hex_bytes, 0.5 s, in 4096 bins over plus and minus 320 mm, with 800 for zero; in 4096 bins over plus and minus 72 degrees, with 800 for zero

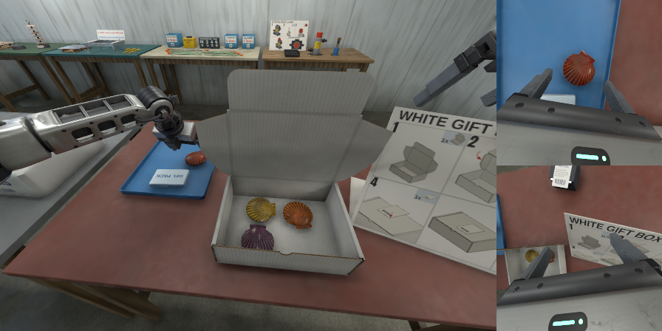R 354 122 304, -1 88 47, 100 0 2, 110. L -194 364 484, 7 91 42, 98 0 -18, 96. Base. Head 3 42. Camera 441, 0 67 74, 100 0 0

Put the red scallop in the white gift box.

80080080080080080000081880A978800800800201800800800800800
